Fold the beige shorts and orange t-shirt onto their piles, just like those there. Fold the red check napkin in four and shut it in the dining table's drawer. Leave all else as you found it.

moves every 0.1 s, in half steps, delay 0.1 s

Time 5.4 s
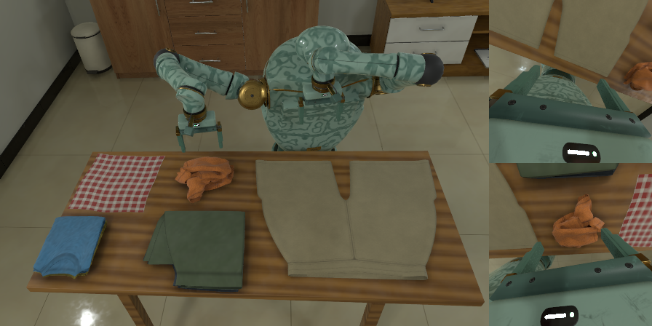C545 R445723482500600501401500490110e415679547 L541712499500600500401500489110e613666493

hold
B501505505
B503518518
R506496501 B505533533
B506544544
L506498501 B506547548
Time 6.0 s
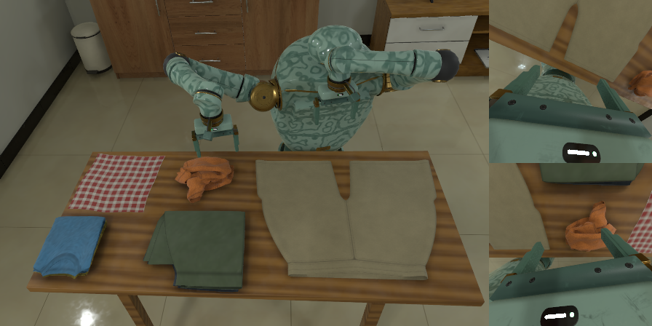C545 R468723473500600501402500481110e432679535 L562712498500600500402500480110e634666500

B505542543
L497498504 B504530531
B502515515
hold
hold
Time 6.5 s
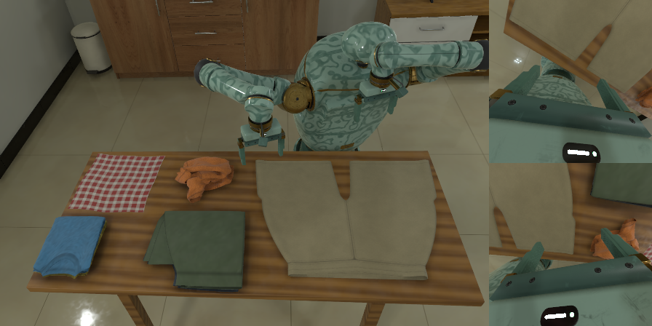C545 R493722467499600501404499472110e451679525 L584712500499600500404499471110e655666508

hold
R504498501
hold
hold
hold
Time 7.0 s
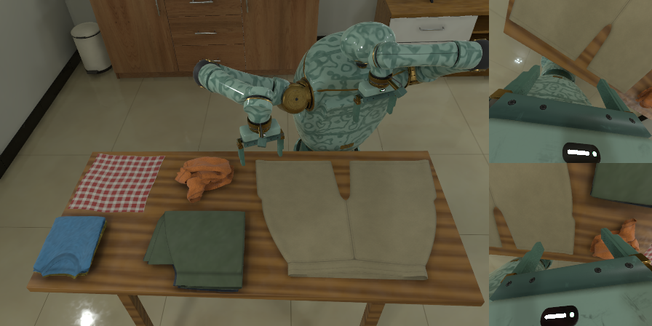C545 R492723467500600501404500472110e451679525 L583712500500600500404500471110e655666508

hold
L518514501500504500460
L537530498502506500460
L556544495504510501460
L568554495504512501469
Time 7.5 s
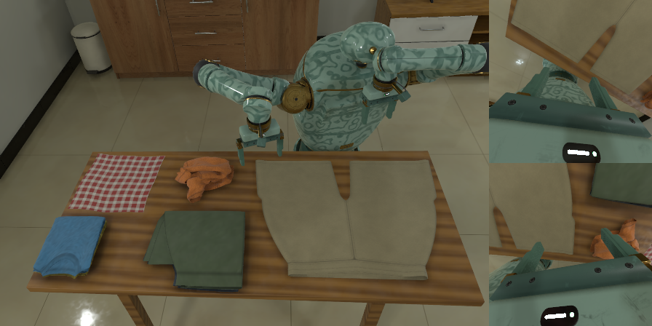C545 R492723467500600501404500472110e451679525 L591718500499600501403500476068e662670508

L574558496504514501500
L574560496502514498500
L572560496502514498500
L572558496504514501500
L574558496504514501500
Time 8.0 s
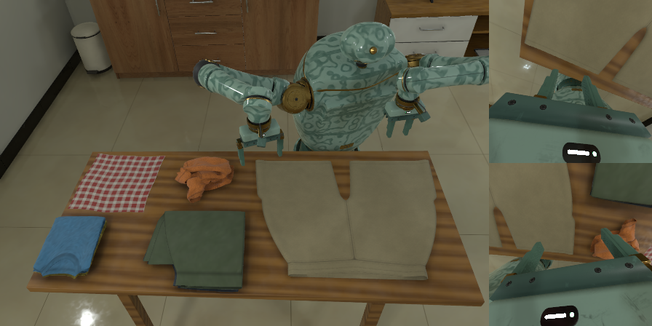C545 R492723467500600501404500472110e451679525 L611735498499600504401500489046e682682512

L574558494504514499500
L572558494504514499500
L570558496502514498500
L565552497502512500500
L556544495502510500500
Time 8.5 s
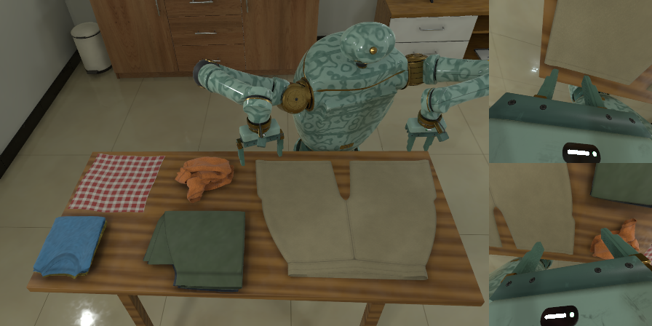C545 R493722467500600501404500472110e451679525 L629750497500600507400500501046e694691520

L541534497502508498500
L527522498
L514510500500502498500
hold
hold
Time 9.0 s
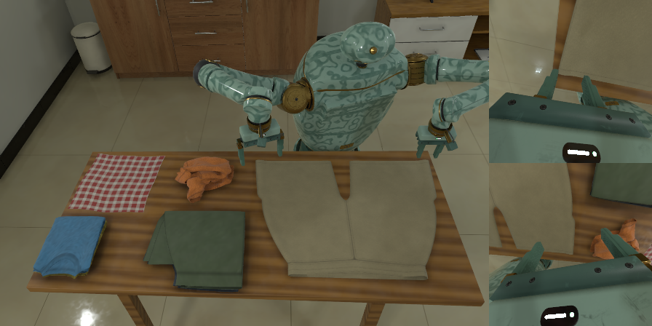C545 R493722467500600501404500472110e451679525 L637757496500600509400500506046e700695526

L500498500
hold
R500500500500502498500
R499504494499504496500
R496510485497508491500
R496516477496514485500e486538487
R497522467497518481500e483548481
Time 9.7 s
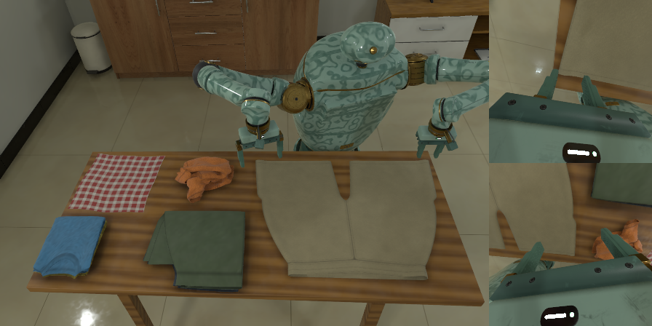C545 R492724465503600500403503475110e450681524 L637757496501600509400500506046e700695526

R501528460498522477500e484556473
R504534452500526474500e483570469
R512542443501528472500e489578458
R523552435503528472500e497580449
R537558427507528473500e505584438
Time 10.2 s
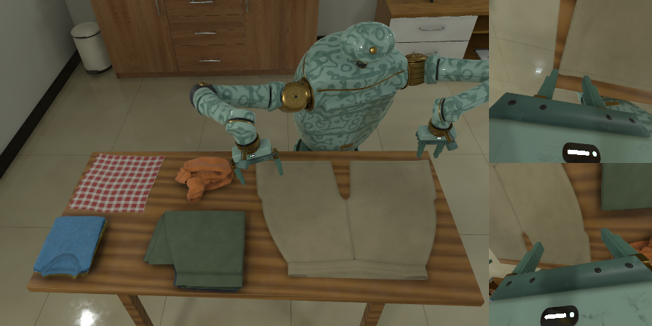C545 R494734451528596496404528500110e446703513 L637757496501600509400500506046e700695526

R552560422509526473500e519584426
R571562419512524476500e533578416
R591564418514524480500e545568412
R611558418513520484500e561556405
R629554423514518490500e575544403
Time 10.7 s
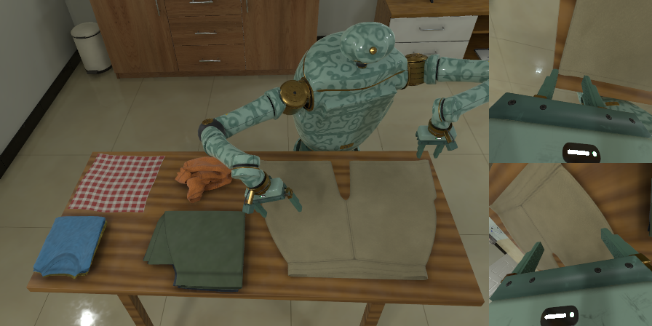C545 R510749432547588498414546523110e453720495 L637757496501600509400500506046e700695526

R640544429511514498500e590528402
R651534436506512503500e601512408
R655524445503510509500e610496413
R654512453497510516500e616480425
R645504460488506520500e618468437
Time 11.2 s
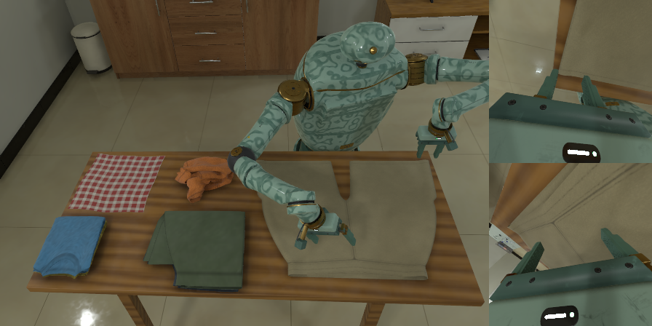C545 R550761413547588502418543538110e480726469 L637757496501600509400500506046e700695526

R631498468480498525500e618458451
R614496475473490530500e616454465
R597492476468486533500e609452478
R583482476464484534500e604452487
R569474475462484534500e592452497
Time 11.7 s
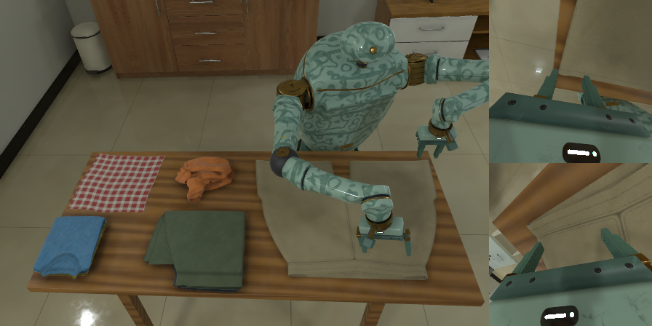C545 R584761405524596486408527528110e513715456 L637757496501600509400500506046e700695526

R559466478464486530500e584454504
R550462480467488527500e573460510
R541462483470488523500e559466512
R531464487472490520500e547474510
R522470490479494515500e535480510
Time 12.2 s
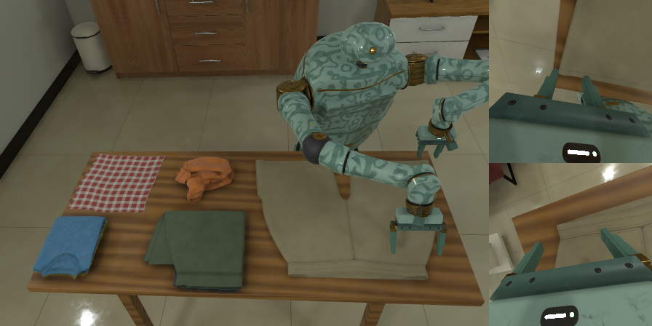C545 R600752398501589455401505509110e537702458 L638757496501600509400500506046e700695526

R515476494486496510500e525484508
R509488497493498505500
hold
R500498502498500500500
R500498502
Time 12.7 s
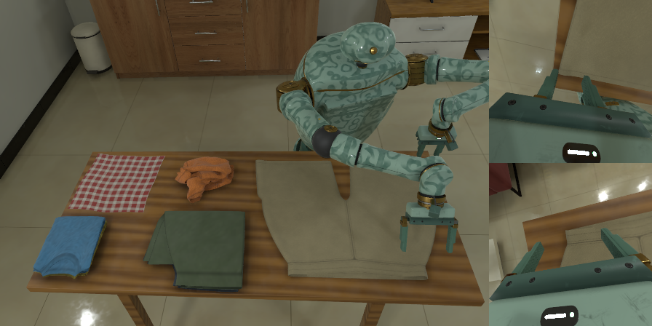C545 R603748397496585448400499506110e541700460 L637757496501600509400500506046e700695526

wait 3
R500498502
R500496502
hold
R500498502
hold
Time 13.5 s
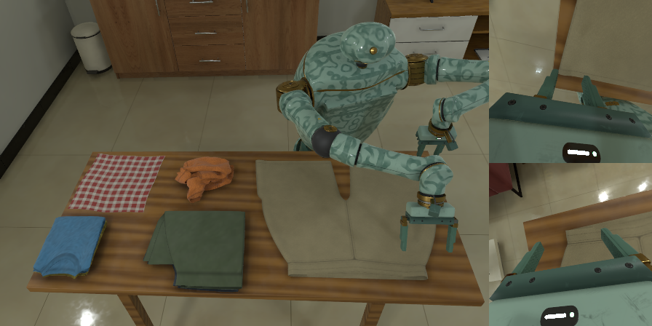C545 R603748397497585447400500506110e541700460 L637757496501600509400500506046e700695526

R500500502500500500460
R500506498500500500460 L500502502
R501516494500500500460 L500504500
R501528492500500500469 L502510500
R502536490 L504516501
R502542488 L504520503
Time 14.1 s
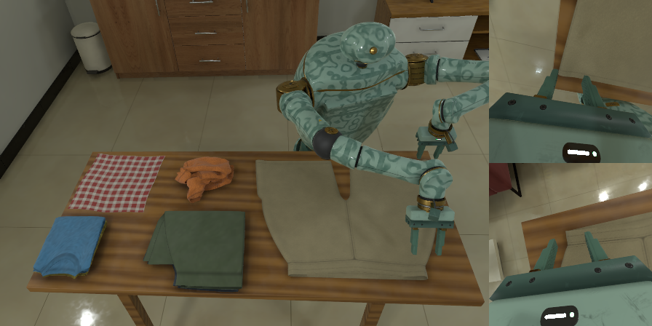C545 R604753396496585447400500506046e542704459 L638759496501600509400500506046e700697526

R504544490 L502524500
R501544494 L500528500
R498544498 L500530502
R500538500 L500532502
R500534500 L500532502
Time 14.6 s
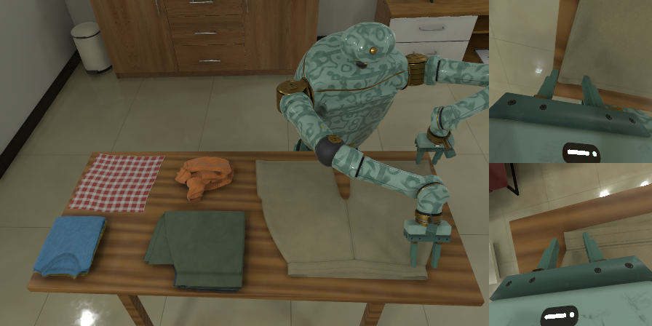C545 R604766393496585447400500506046e544711459 L638766496501600509400500506046e701701525

R500526500 L500526502
R500516502 L500516502498500502500
R500504502 L500508500
hold
R500502500
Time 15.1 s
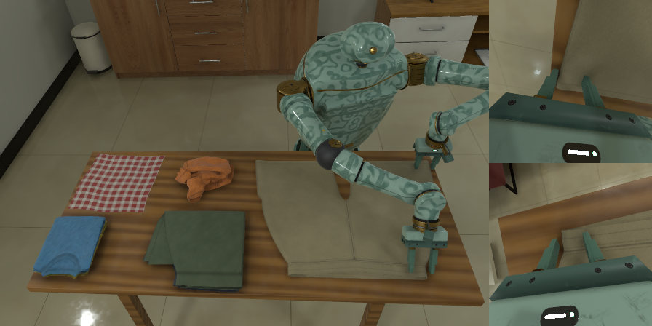C545 R604770394497585447400500506046e544713459 L638771496500600508400499506046e701703525

hold
R500500500500500500493 L500506502502500498493
hold
R500502500500500498493 L500504500500500498493
L502502500
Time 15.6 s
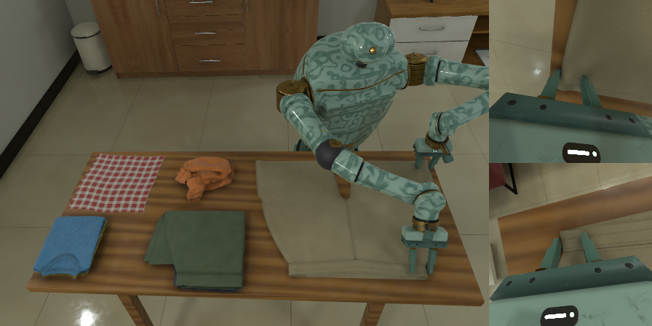C545 R604770394497585447400500506032e544714459 L638771496499600508400499507034e701703525

R500502500500500500493 L502502500500500498493
hold
R502502500500500500493 L502502500500500498493
hold
R500502500500500500493 L502504500500498498493
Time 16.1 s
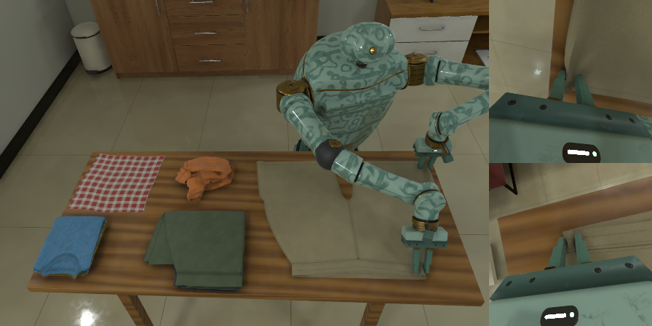C545 R604770394496585447400500506018e544714459 L638771496500600508400499507021e701703525

hold
R500502500500500498496 L502504502500500500494
hold
R502502500500500500497 L500504502502500498497
hold
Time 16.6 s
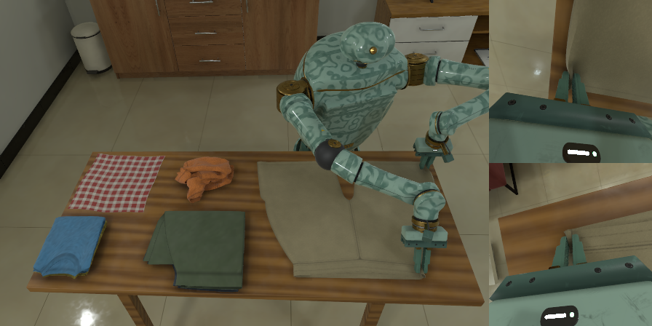C545 R604770394497585447400500506008e544713459 L638771496500600508400499506005e701703525

L502504502502500500497
L502504502500500500500
R500504500500500500497
hold
R498498500 L498492502
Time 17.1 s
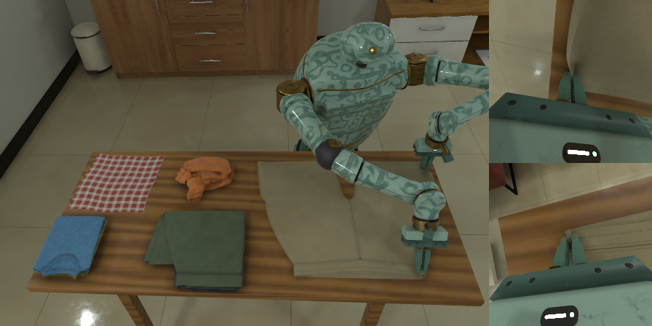C545 R604770394496584447400500506007e544713459 L638771496500600508400500506004e701703525

R498492500 L496478501
R494482499 L490460500
R492472499e492478499 L484446501
R490470500 L479440503
R492470501 L475440502
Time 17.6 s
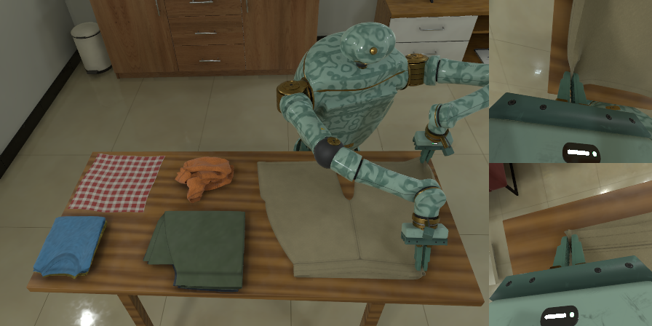C545 R603766393497585447400500506007e543711459 L636761496500600508400500506004e700699524

R492472501 L471442501
R490474500 L469444501
R490474500 L467446503
R490476500 L463448502
R492478501 L459452503
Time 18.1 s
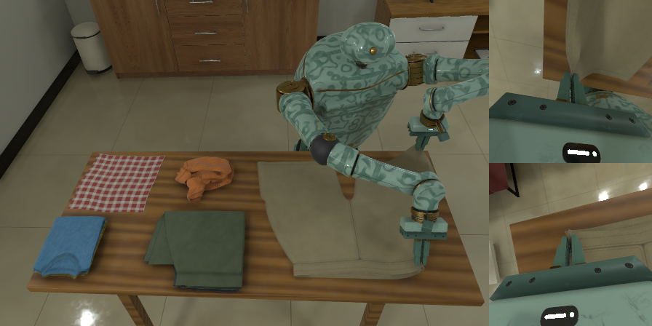C545 R600758393496585447400500506007e539706458 L626744496500600508400500506004e693688519

R490480500 L455456502
R490480500 L453458502
R489482502 L451460504
R491484503 L449462503
R492484501 L446464505500500500500
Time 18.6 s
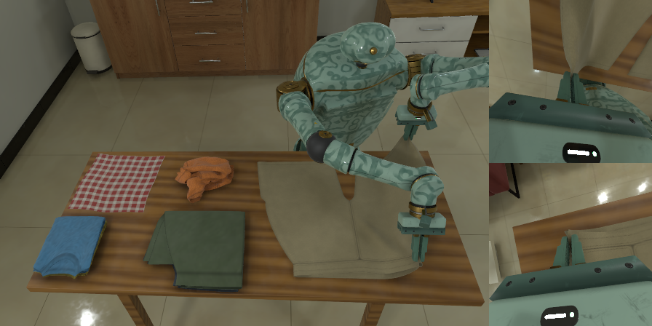C545 R598754393496585447400500506006e537704458 L614733497500600508400500506004e684682514

R492486499 L448470505
R492490501500500498500 L455476502
R494492501 L465482502
R496494501 L473488504
L485492504
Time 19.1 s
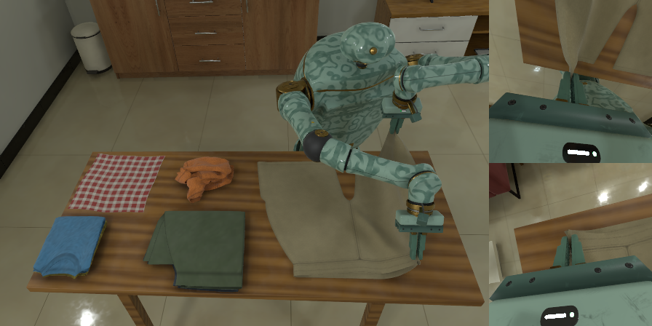C545 R596751393497585447400500506006e534702458 L602727497501600509400500506004e673677509

hold
hold
L500500500
hold
hold
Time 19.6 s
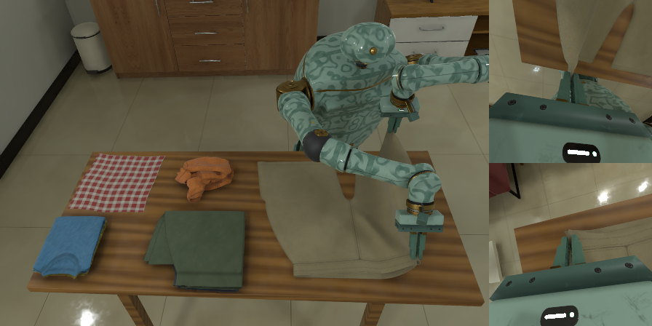C545 R596751393497585447400500506006e534702458 L601726497500600508400500506004e671677508

B499498500
B496490500
B493481500
R494496501500500500500 B490472500
B487463500
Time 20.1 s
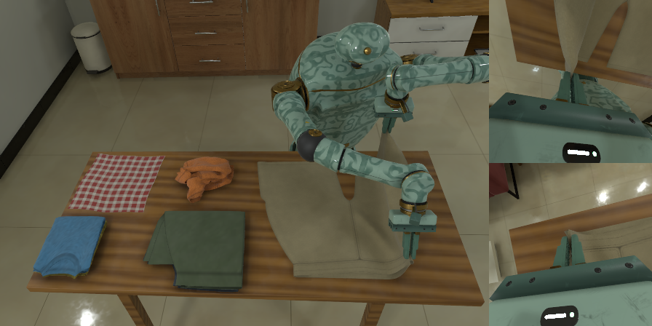C545 R590751394497585447400500506006e530702458 L595726498500600508400500507004e667677509

B484456500
B483452500
B481448500
B480447500
B481447500
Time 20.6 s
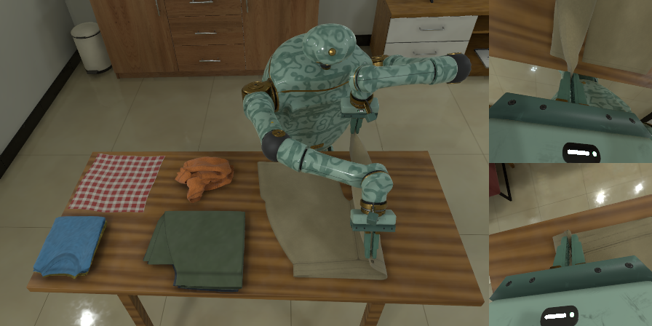C545 R559751396497585447400500506006e498702460 L564726500500600509400500506004e635677511

B482449500
B483453500
B485458500
B487466500
B490475499
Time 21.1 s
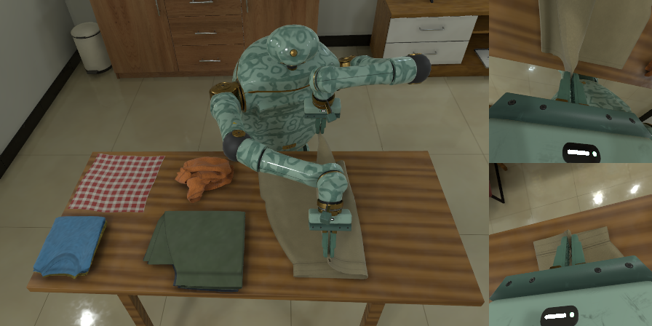C545 R535751397497585447400500506006e476702462 L540726501500600508400500506004e613677512

B494484499
B498493500
hold
hold
hold
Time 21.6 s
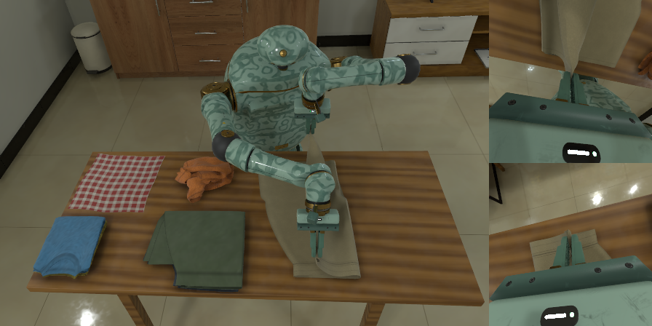C545 R529751397497585447400500506006e467702462 L534726501500600509400500507004e604677512

hold
hold
hold
hold
hold
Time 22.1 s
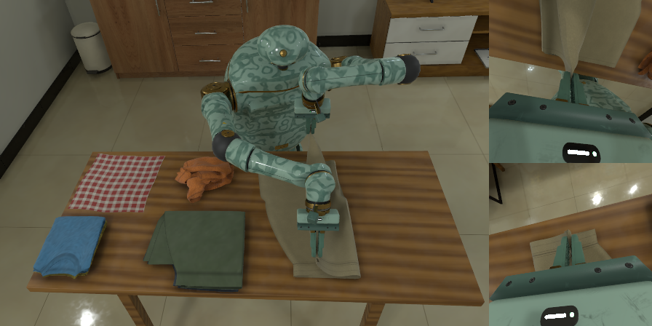C545 R529751397497585447400500506006e467702462 L534726501500600508400500507004e605677512

L498500502
R498502502 L486506502
R496504501 L471512503
R492508501 L457522505
R490510500 L447530503502500500500
R490512500 L444536505
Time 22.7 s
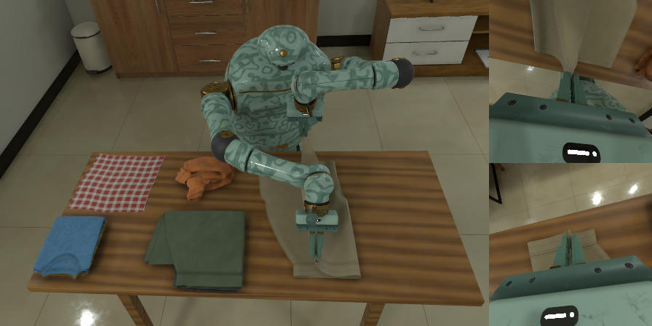C545 R528753398497585447400500506006e467702462 L527730502501600509400500507004e599678509

R492514501 L446538505
R492514501 L451540504
R492516501 L453542504
R492518501 L455546504502500502500
R492518501 L457550505
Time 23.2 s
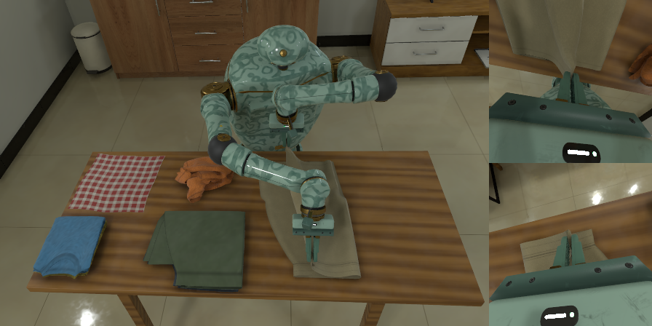C545 R526758397497585447400500506006e464705461 L512743502501599510400500507004e584686500

R494518501 L461552503
R494520501 L465554502
R494520501 L469556505
R494520501 L471556503
R496518501 L477552502
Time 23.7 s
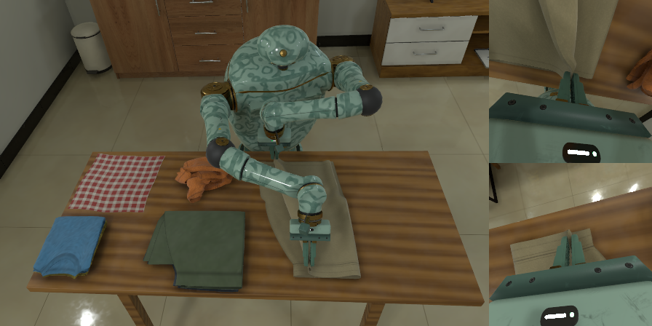C545 R524763397497585447400500506006e462707461 L503757503501599511400500507004e575693497

R496516499 L483546503
R498512500 L487534504
R498508502 L491524503
R500504502
L500502502
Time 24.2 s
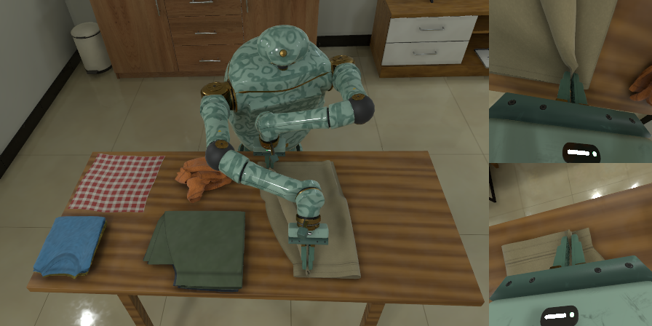C545 R523767397497585447400500506006e462710461 L499768503500599510400500507004e570700495

hold
hold
R494502501500500500519 L494502501500500500522
R486506502 L486506502
R475504502 L477504502
R471500503 L471500503
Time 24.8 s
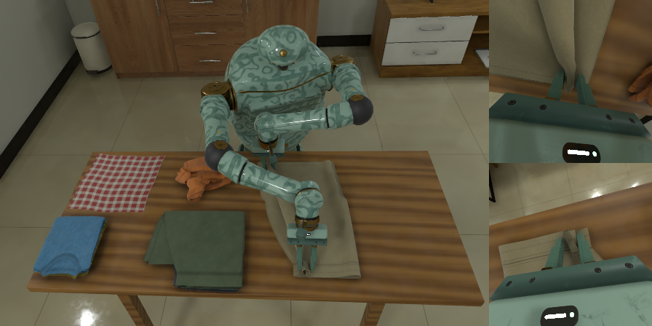C545 R522768397497585447400500506025e460710460 L498768503500599510400500507026e569700495

R469498503 L467498504
R469498503 L467498504
R471496503 L469496503
R473490504 L469492503
R477482504 L475484502
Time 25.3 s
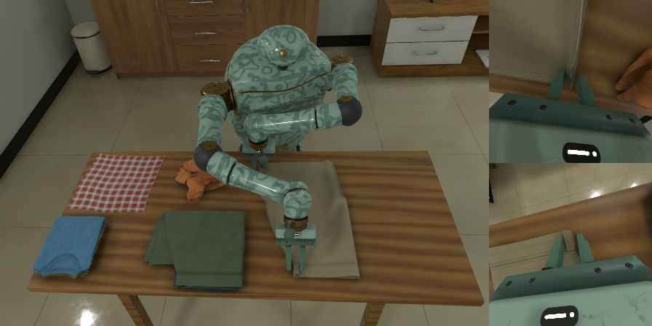C545 R513768398497585447400500506025e450709460 L489768503501599510400500507026e559701496

R485472506e483478503 L483474503
R491468505 L489470502
R493466505 L492470501
R495466503 L494470501
R495468503 L496470501
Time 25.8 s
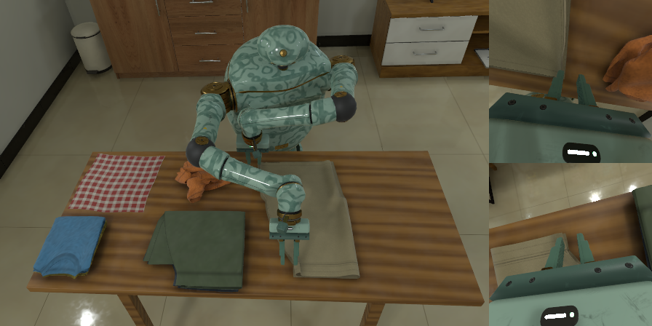C545 R510761399497585447400500506025e447705461 L485762504500599510400500507026e556697497

R497470506 L498472502
R499472504 L500476502
R502480502 L500482500
R502486502 L500486500
R500492502
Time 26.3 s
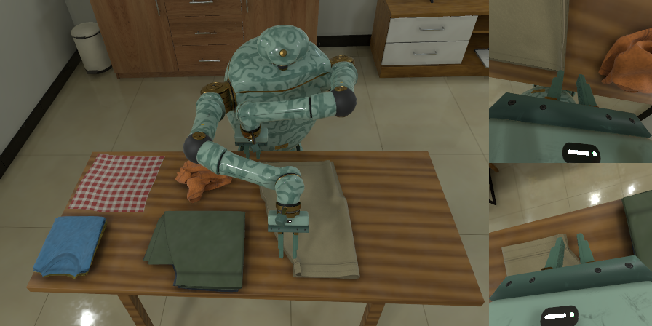C545 R509754399497585447400500506025e446702461 L484755504500599510400500507026e556693498

hold
hold
hold
R502498502 B500500499
R504498503500498500500 B500502498
R504498501 B501503496
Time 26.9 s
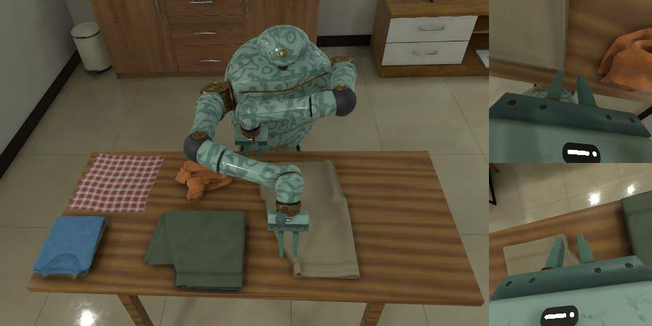C545 R509753399497585447400500506025e446701462 L484754504500599510400500507026e556693498

R506498501500498500500 L500498502 B502505494
R506500501500496500500 B502506492
R510498502 B502507491
R512498502500496500500 B502509490
R514498502500494500500 B502510488
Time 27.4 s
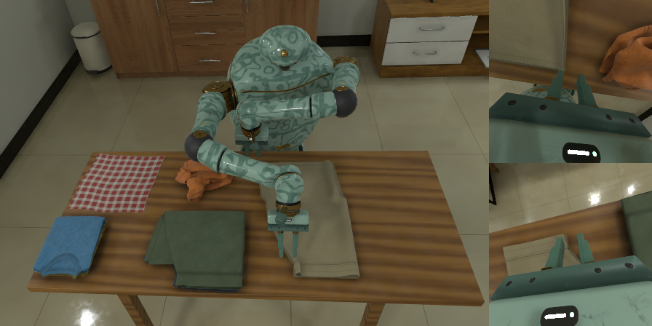C545 R509753399497585447400500506025e447702463 L485754504501599510400500509026e557693497

R514498502498494500500 B503511486
R514498502498494500500 B504512485
R516498503500494500500 B504513484
R518498503500494500500 B503513483
R518498503500492500500 B503514482
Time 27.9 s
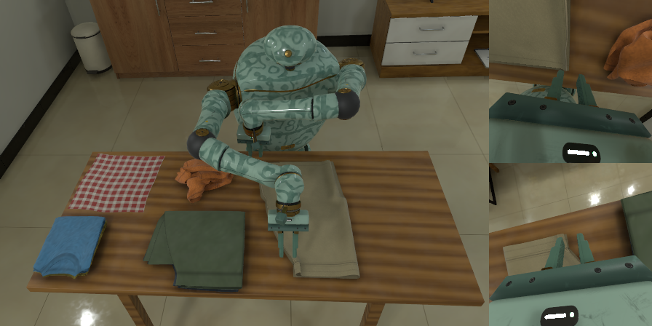C545 R509753399497585447400500506025e448702465 L487754505501599510401499515026e558693494

R518498501500492500500 B504515482
R520500501500492500500 B505515481
R520500503500492500500 B505516481
R518498503500492500500 B504516481
R522498504500492500500 B504516480
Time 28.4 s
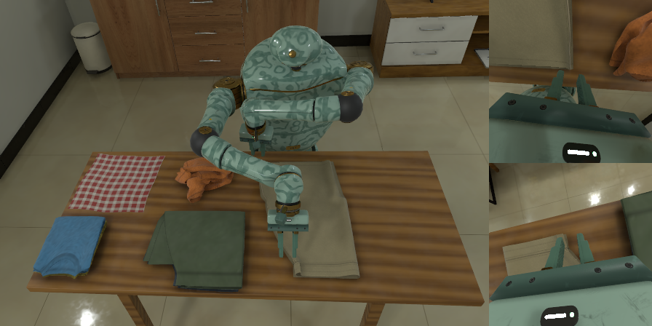C545 R509753399497585447400500506025e451703470 L490754507502599510403499523026e560693489

R520498503500492500500 B505516480
R518498501500492500500 B505516480
R518498501500494500500 B504515481
R520498503498494500500 B504515482
R518498503498492500500 B504514482
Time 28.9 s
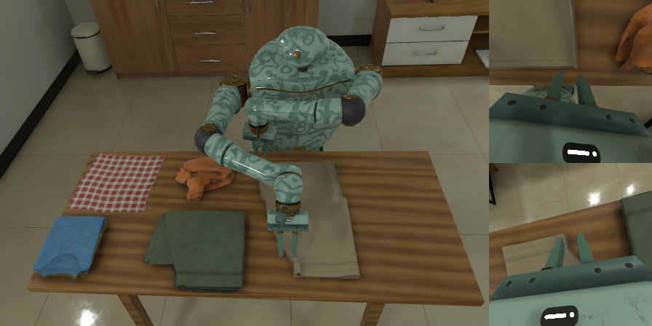C545 R509753399497585447400500506025e454704473 L492754508503599510405500530026e561693485

R518500501500492500500 B504514483
R514498502500494500500 B504513484
R516498503500494500500 B503512485
R514498502500494500500 B503511486
R512498502500496500500 B503510487
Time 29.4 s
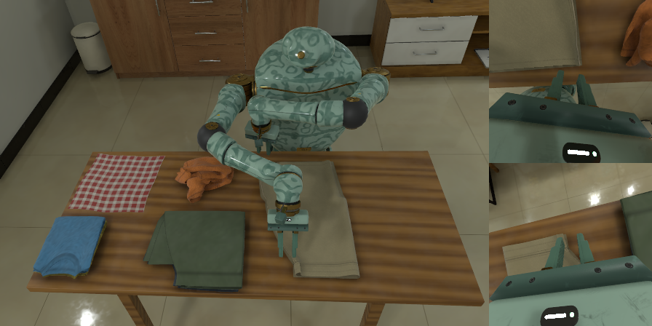C545 R509753399497585447400500506025e455704476 L495754509503599510407500536026e562693482

R512498502500496500500 B502509489
R510498502500496500500 B502508491
R508498503500496500500 B502507492
R506500501 B501505493
R504500501 B501504495
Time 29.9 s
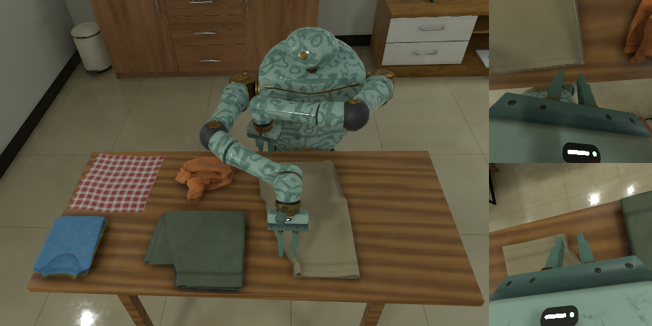C545 R509753399497585447400500506025e457704477 L496754509504599510408499539026e562693480

hold
R502498500500498500500 B500501499
Re500492502
hold
hold
